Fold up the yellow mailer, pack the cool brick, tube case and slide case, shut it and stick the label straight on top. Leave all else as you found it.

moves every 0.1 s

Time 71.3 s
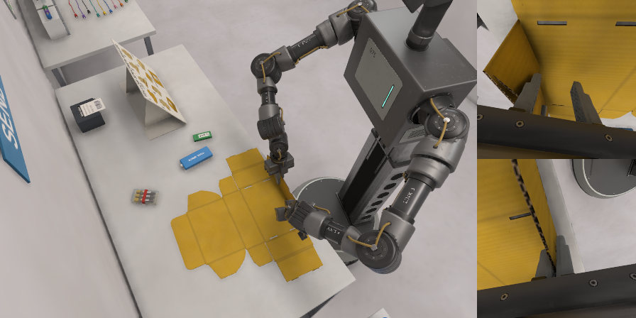C557 R543816427510597476591500541003e526730501 L546812393492588546401500483044e592724324

hold
hold
R500501500499500499500 L491489482498507505515
R500500500497500498500 L483477463496515510500
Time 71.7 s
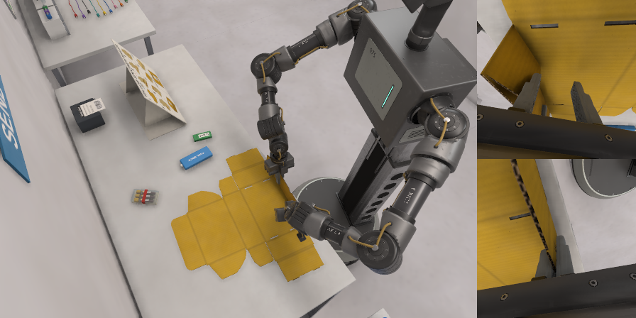C557 R543816428511596476591500541003e526730501 L544809389491589545401495490053e593723323

R500498501496500497500 L478473450494522513500
R500497501495500497500 L480478450493527514500
R499497501494500497500 L479483449492533517500
R499498501494501497500 L481489448491539519500e498475494
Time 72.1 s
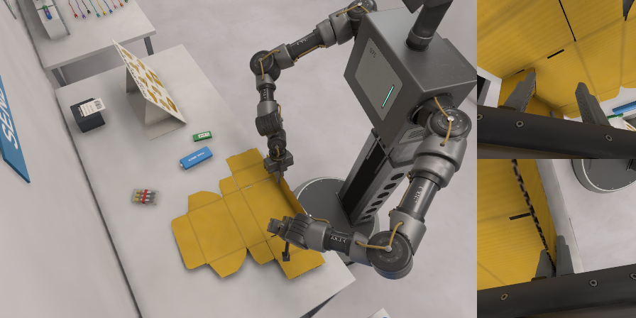C557 R543815428513595471591500541003e525731506 L536801368489591540409475532060e594711318

R499499501494501497500 L481493448491542520500e497477496
R500500501494500497500 L481496449490542520500e496481498
L482506454491539518500
L484519464492533515500
